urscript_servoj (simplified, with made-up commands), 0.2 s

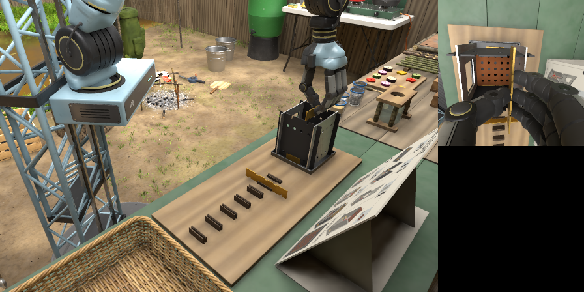R joints 25 31 33 107 -31 45 66, 718 -17 206, 10 -9 -99, 75 -64 13, 0, tips 0 -11 175, 30 9 178, 0 9 177, -30 9 178. Torso joints 503. Camera 493 -876 610, -6 83 -55, 100 8 1
servoj([0.4323, 0.5379, 0.5734, 1.8597, -0.5402, 0.7898, 1.1463])
rq_move(255)
set_thumb([0.000, -0.011, 0.175])
set_index([0.030, 0.009, 0.178])
set_middle([0.000, 0.009, 0.177])
set_ring([-0.030, 0.009, 0.178])
set_torso([0.503])

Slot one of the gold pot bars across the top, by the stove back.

servoj([0.4318, 0.5443, 0.5716, 1.8634, -0.5396, 0.7804, 1.1468])
set_thumb([0.000, 0.015, 0.161])
set_index([0.030, -0.006, 0.171])
set_middle([0.000, -0.004, 0.171])
set_ring([-0.030, -0.006, 0.171])
